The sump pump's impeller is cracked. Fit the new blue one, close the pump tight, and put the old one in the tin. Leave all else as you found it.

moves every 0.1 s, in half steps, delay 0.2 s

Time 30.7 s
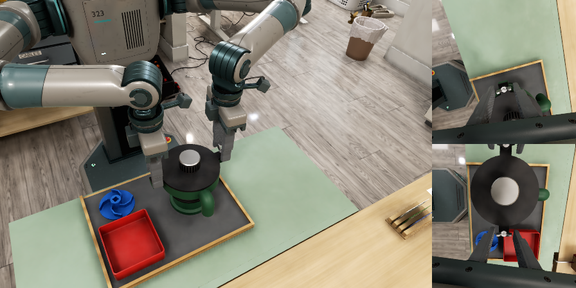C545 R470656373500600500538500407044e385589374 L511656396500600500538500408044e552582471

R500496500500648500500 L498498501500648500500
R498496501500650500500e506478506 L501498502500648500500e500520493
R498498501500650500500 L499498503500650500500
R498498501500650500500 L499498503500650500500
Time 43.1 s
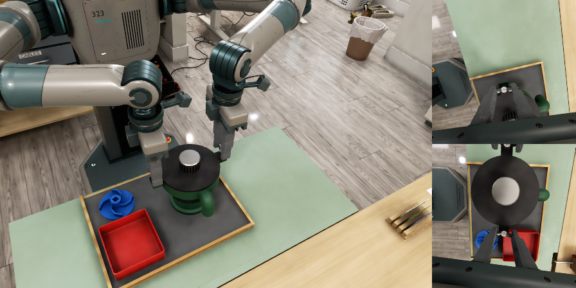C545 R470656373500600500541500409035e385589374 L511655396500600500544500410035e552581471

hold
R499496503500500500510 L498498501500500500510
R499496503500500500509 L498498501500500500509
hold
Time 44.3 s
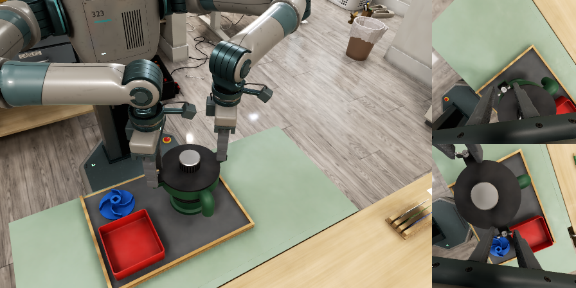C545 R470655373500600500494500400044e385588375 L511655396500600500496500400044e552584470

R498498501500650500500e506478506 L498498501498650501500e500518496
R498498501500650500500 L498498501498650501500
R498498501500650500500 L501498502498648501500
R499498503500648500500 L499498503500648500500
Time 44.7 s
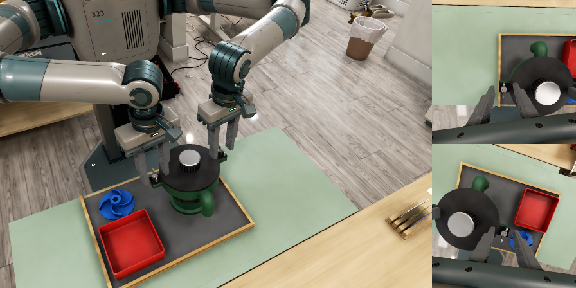C545 R470655373500600500421500439044e385584376 L511655396500600501422500437044e553588470

R501498502500648500500 L499500503500648500500
R499498503498650501500 L498498501500650500500
R499498503498650501500e511474510 L499500503500650500500
R499498503498646501500 L499498503500646500500
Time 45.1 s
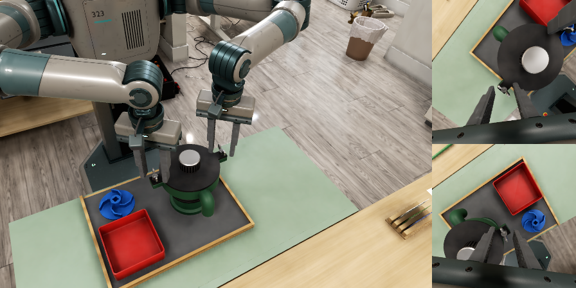C545 R470655373500600500405500530044e385580377 L511655396500600501404500528044e553590469

R499496503500610500500 L499498503498610501500
R498498501500564500482 L498498501498564501482
hold
R498498501
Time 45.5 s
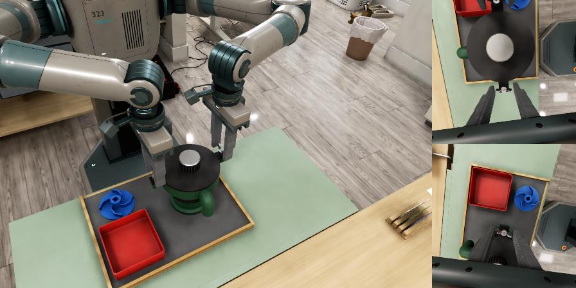C545 R470655373500600500451500587044e386576378 L511655396500600500449500586044e553593469

hold
R498498501500498500500 L498498501500498500500
R498498501500462500500 L498498501500462500500
R498498501500416500500 L498498501500416500500e497490499
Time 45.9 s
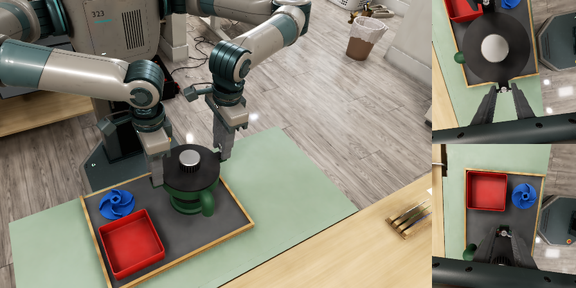C545 R470655373500600500457500590035e386575378 L511655396500600500454500589035e554594469

R498498501500376500500 L498498501500376500500
R498498501500358500500 L498498501500358500500
R498498501500354500500e500526493 L498498501502354499500
R498498501500352500500 L498498501502352499500
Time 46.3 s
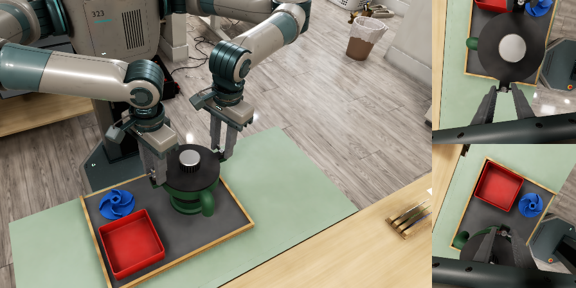C545 R470655373500600500427500568035e386577378 L511655396500600500425500567035e554592469

R498498501500352500500 L498498501500352500500e495482499
R500498500500350500500 L498498501500350500500
R500498500500350500500 L498498501500350500500
R501498502502350499500 L498498501500350500500
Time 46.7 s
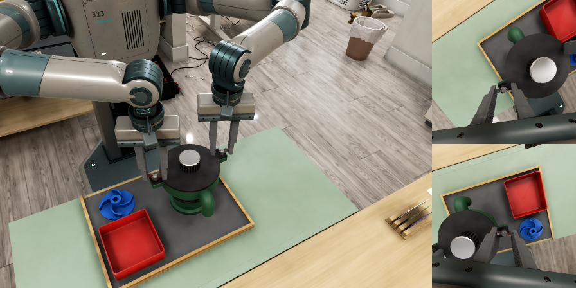C545 R470655373500600499400500491035e385581376 L511655396500600500401500488035e553590470

R501498502500352500500 L498498501500352500500
R499498503500352500500 L499498503500352500500
R499498503500352500500e505520497 L499498503500352500500e492478498
R499498503500352500500 L499498503500352500500
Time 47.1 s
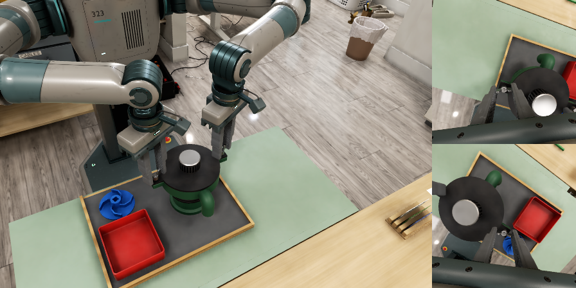C545 R470655373500600500451500413035e385586375 L511655396500600500453500412035e553587470

R501496502500362500500 L499498503500362500500
R499496503500402500500 L499496503500402500500
R499496503 L498494501
R499494503
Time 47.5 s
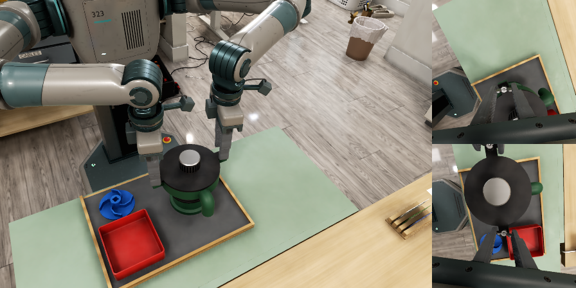C545 R470655373500600500530500405035e385588375 L511655396500600500532500405035e552583471

L499494503
R499494503
hold
hold
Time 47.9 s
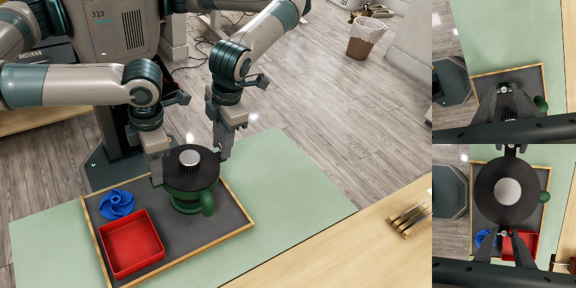C545 R470655373500600500543500410035e385589374 L511655396500600500545500411035e551581471

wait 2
R499496503 L498496501
R499490503 L498490501
R499484503 L498482501
R501474502 L499474503
R498466504 L502466503
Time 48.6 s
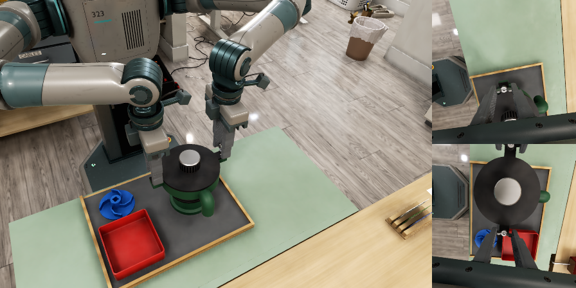C545 R470654373500600500543500410035e385589374 L511655396500600500545500411035e551581471

R490464515 L512462509
R477466528 L526464517
R459476549 L549476532
R444488570e452484498 L569492543
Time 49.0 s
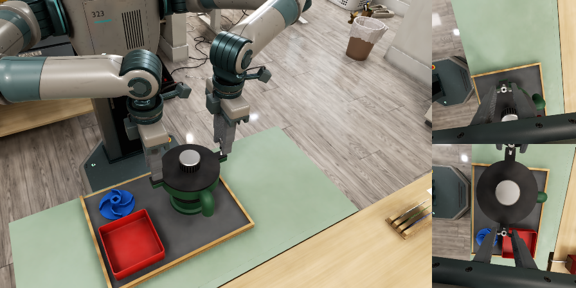C545 R470650373500600500543500410035e385587375 L511650396500600500545500411035e551579472

R429504588 L586516551
R422520597 L590544554
R431556585 L568582541
R447596564 L540616525
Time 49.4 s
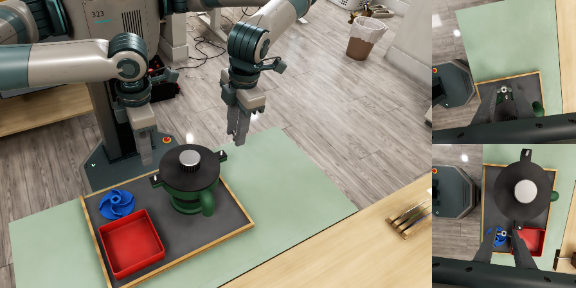C545 R464647381500600499543499410035e377584375 L519647401500600500545500411035e557579480

R468628537 L518636510502500499500e516570495
R484640516 L506640503e508570486
R493634509 L501628502e505562488
R496620505 L498614504
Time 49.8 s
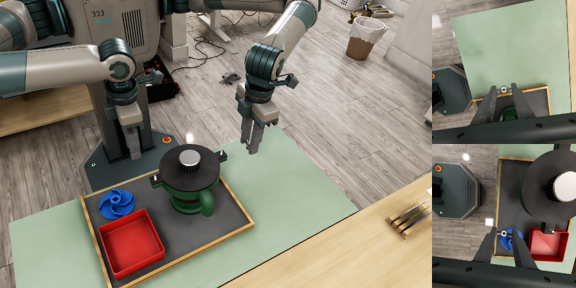C545 R453657394500600499543499410035e371590373 L530661407500600500545500411035e563588485

R499600505 L498592504
R499582503e502550496 L498576504
R499562503e505536497 L499558503
R498544501e504526500 L498542501
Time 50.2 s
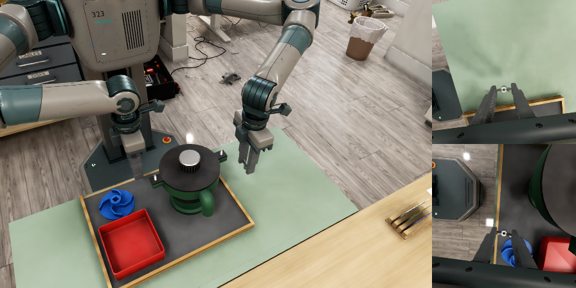C545 R452681395500600500543500410035e372602371 L531685407500600501545501411035e564598483

R498524501e504516500 L498522501
hold
hold
hold
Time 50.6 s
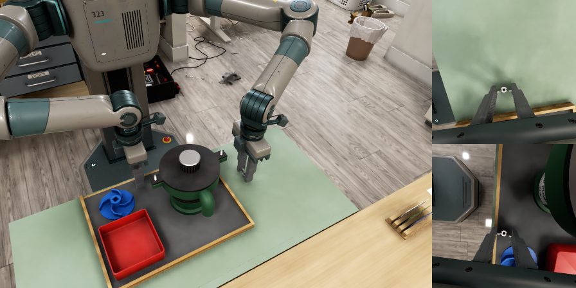C545 R452690396500600500543500410035e372607371 L531693407500600500545500411035e564603482

hold
hold
R499498503500500500513 L498498501500500500513
hold
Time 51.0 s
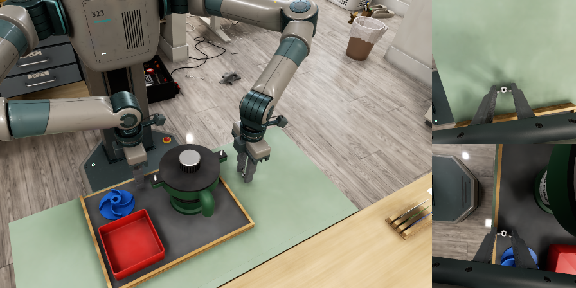C545 R452691395500600500543500410035e372608371 L531693407500600500545500411035e564603482

hold
hold
R500486500 L499484503
R500462500 L499458503
R498432497500508500500 L500420500
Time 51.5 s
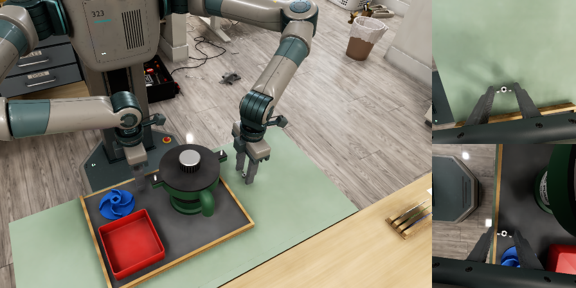C545 R452691396500600500543500410048e373608371 L531693407500600500545500411048e564603482

R495408491500526500500 L500384500
R490402478500554500494 L498358501
R484410461500586500500e468444505 L498344501
R476422444500610500500 L493340500500500500528
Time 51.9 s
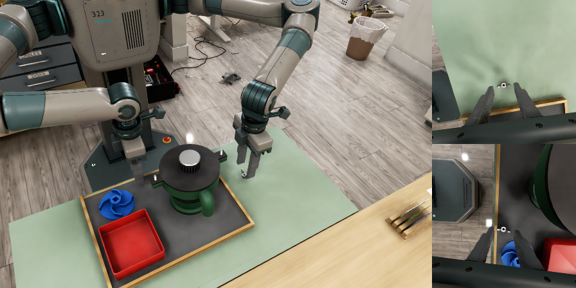C545 R452682395500600500539500408048e371603371 L531683407500600500545500411048e564597483

R474432432500622500500 L484340493e476420495
R472438428500626500500 L457364479e462428471
R470442425500626500500 L419402457e443442438
R470444425500626500500 L386446437
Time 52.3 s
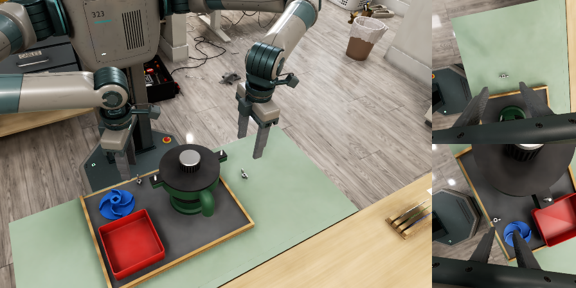C545 R449669387500600500484500401042e365594372 L530657407500600500545500411076e563585485

R470442422500628500500 L366476426
R471442424498628501500 L363494425
R472442426498628501500 L368502429
R474446432498616501500e489468509 L387502439
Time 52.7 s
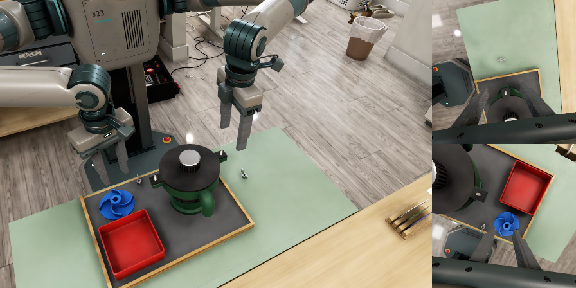C545 R445660376500600501428501430042e359588374 L517645399500600500545500411076e552576474

R478454443498600501500e493470509 L411502451
R484466461498572501500 L440500468
R491480480 L468500484
hold
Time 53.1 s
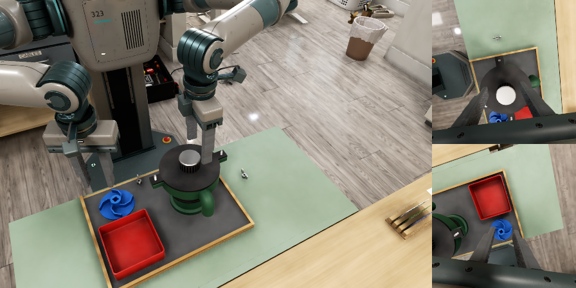C545 R440651363500600500400500494042e356583375 L496645388500600501545501411076e538576460

R500496500
hold
R501498502500500500500
hold
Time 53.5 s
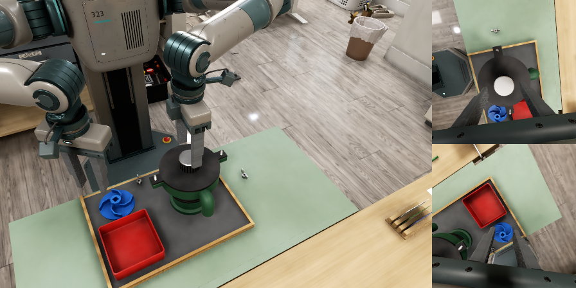C545 R439648359500600500402500518042e355582376 L490646384500600500545500411076e535576457

hold
L502498503
L505498504
hold
hold
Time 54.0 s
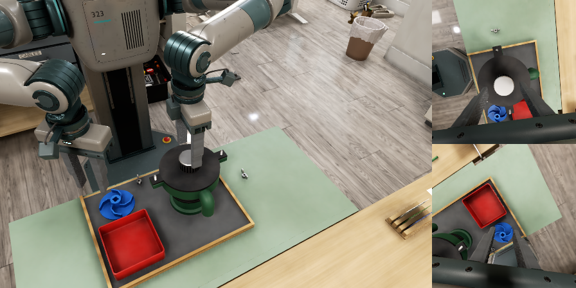C545 R439648359500600500402500518042e355582376 L490646384500600500545500411076e535576457

hold
hold
L499512503
L498526504
L498540504
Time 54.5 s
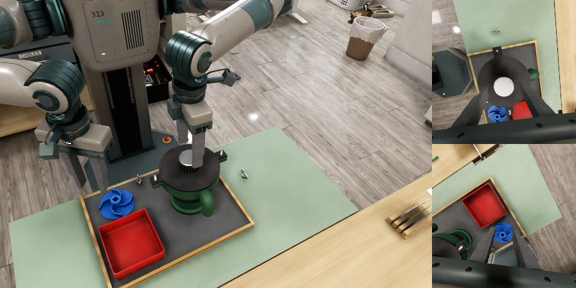C545 R439648359500600500402500518042e355582376 L491646384500600500545500411076e535576457

L499546503
L500542504
L499534503
L499520503
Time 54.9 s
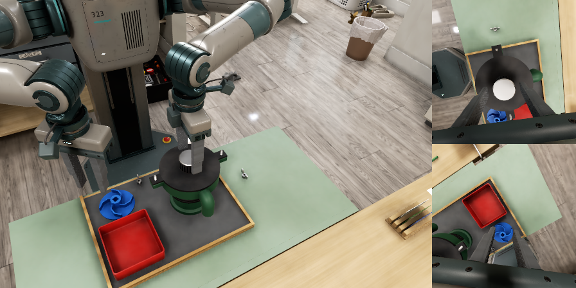C545 R439648359500600500402500518042e355582376 L490651384500600500545500411076e536579457

L499510503500500500468
hold
hold
L502498503
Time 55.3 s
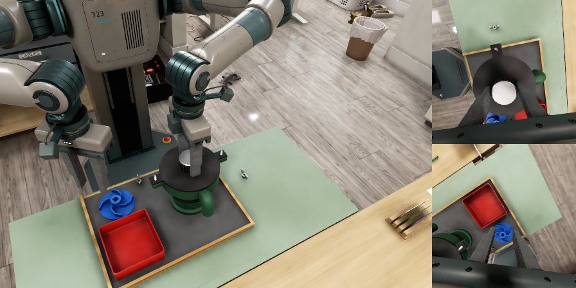C545 R439648359500600500402500518042e355582376 L490656384500600500545500411061e536582456

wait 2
R502496503500514500500 L501492502
R502496503500526500500 L499488503
R500496504500536500500 L499478503
R499498503498540501500 L499470503
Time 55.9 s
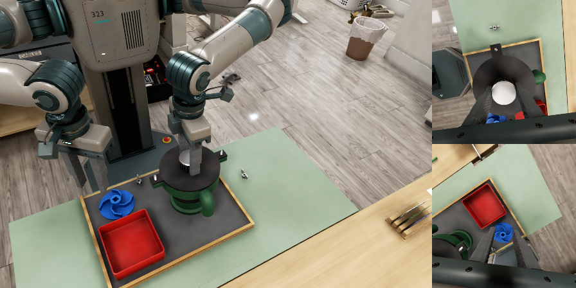C545 R439648359500600500402500519042e355582376 L490656384500600500545500411053e536582456

R499498503498540501500 L502462503
R502498503500540500500 L503456505
R515498510500540500500 L513452511
R533498520500540500500 L529452522
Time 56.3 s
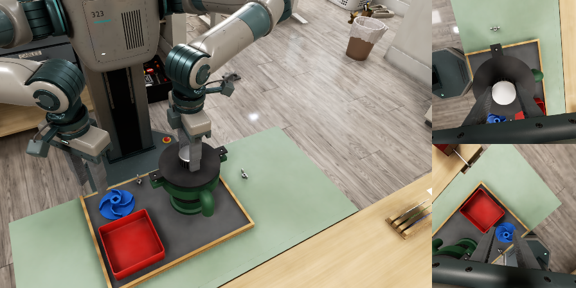C545 R439648359500600500408500540042e355581376 L490652384500600500545500411053e536580457

R568496537500540500500 L563466544
R600496552500540500500 L593480564
R625496566500540500500e621480505 L617492580
R635498571498540501500 L628496587
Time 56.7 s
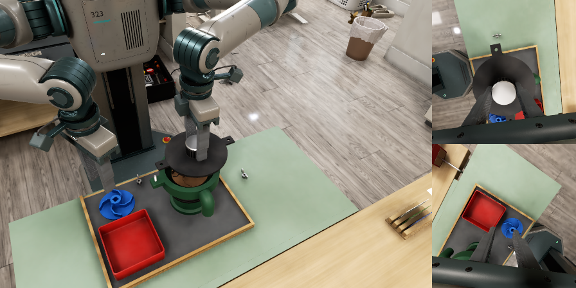C545 R445648362500600500422500562042e359580376 L496645388500600500545500411053e539576460

R638498572498540501500 L629496589
R638496572499540498500 L627496590
R631496569499540498500 L620498585e568512599
R621498563499540498500 L611498578e557510592
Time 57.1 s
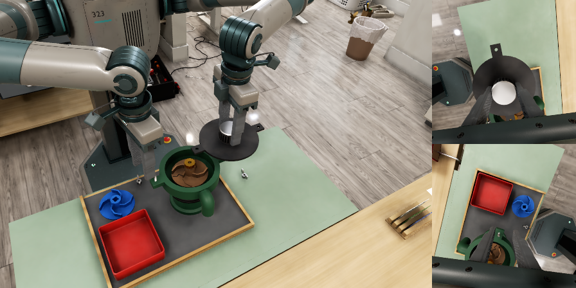C545 R468648373499600500438499579042e380576377 L518644402499600500545500411053e554577476

R596498553499538498500 L589498564e541508573
R571498537499536498500 L565496548
R538498522501526497500 L537496527
hold
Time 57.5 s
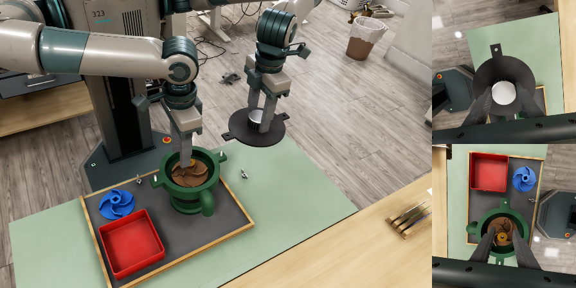C545 R487648383499600500458500591042e401574382 L536645414499600500545500411053e565578493

R502498503
hold
R498498501500500500500
hold
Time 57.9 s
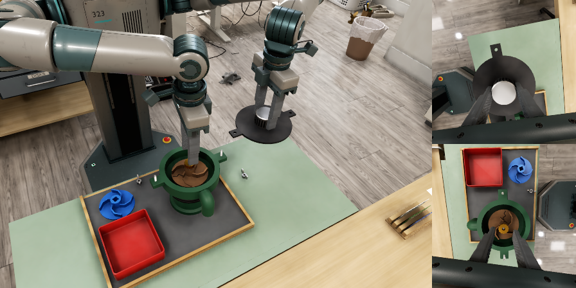C545 R491648385500600500466500594042e406574384 L539644416500600500545500411053e567579497

hold
hold
L496496500
R496498500 L493496500
L493496500
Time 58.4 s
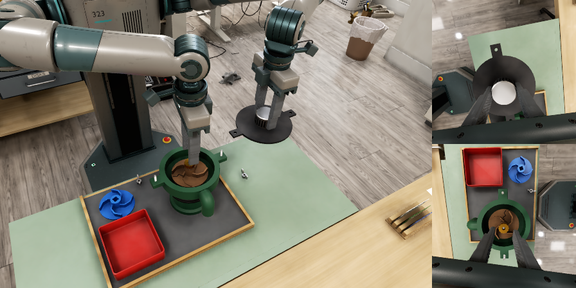C545 R491648385500600500466500594042e406574384 L539645416500600500545500411053e567579497

L493496500
hold
hold
hold
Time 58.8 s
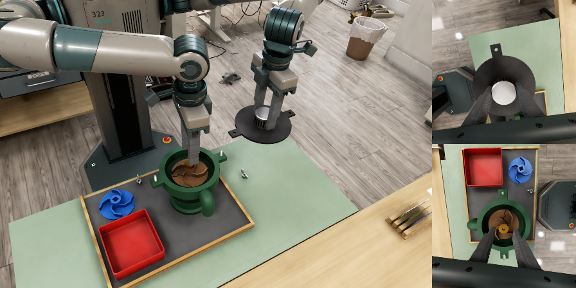C545 R491648385500600500466500594042e406574384 L539644416500600500545500411053e567579497

R496510500500504500500
R495522499500506500500
R495534499500506500500
R497538499
R497536499
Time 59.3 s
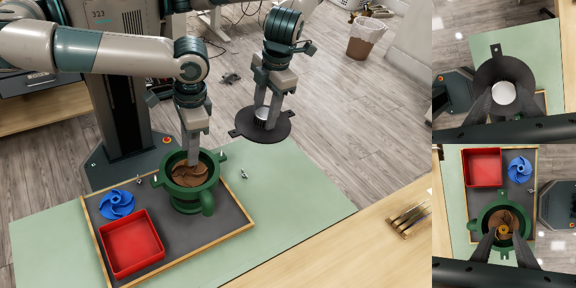C545 R491649385499600500468500595042e406575384 L539644416500600500545500411053e567579497

R498528501
R497516502
R497508502499502498475
hold
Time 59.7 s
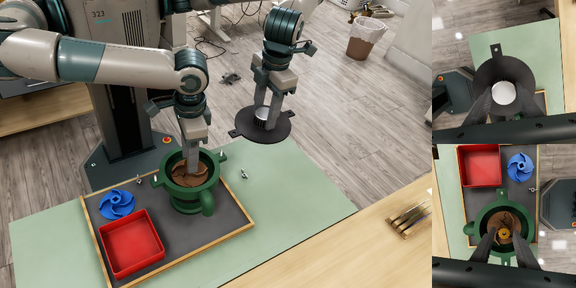C545 R491655384499600500469500595042e406578383 L539644416500600500545500411053e567579497

hold
R498500501500500500500
hold
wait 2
R498500501500452500500
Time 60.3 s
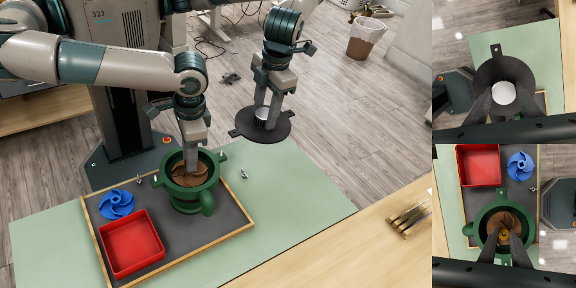C545 R491656384500600500470500595026e406578383 L539644416500600500545500411053e567579497

R498500501500404500500
R498500501500366500500
R497500499500354500500
R497498499500350500500
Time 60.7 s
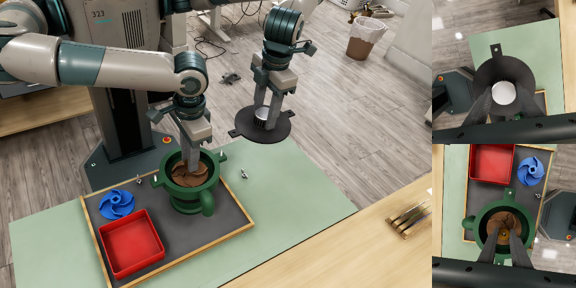C545 R491656384500600500443500582026e406579383 L538644416500600500545500411053e567579496

R497498499500350500500
R498498501500348500500
R498498501500350500500e502520496
R498498501500350500500
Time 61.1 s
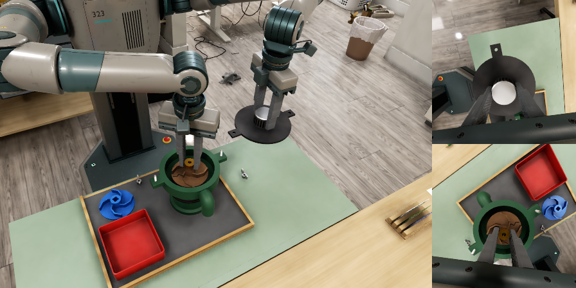C545 R491656384500600500401500511026e405584381 L539644416500600500545500411053e567579497

R498498501500350500500
R498498501500350500500
R498498501500350500500
R498498501500352500500
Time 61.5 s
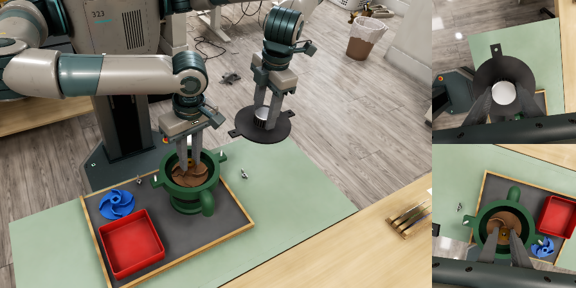C545 R490656384500600500420500440026e405587380 L538644416500600500545500411053e567579496

R498498501500352500500
R498498501500350500500
R498498501500350500500
R498498501500350500500
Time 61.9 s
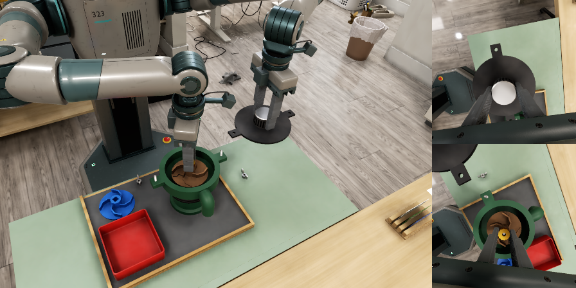C545 R490656384500600500503500400026e405590379 L538644416500600500545500411053e567579496

R498498501500350500500e504512500
R498498501500350500500
R498498501500352500500
R498498501500352500500
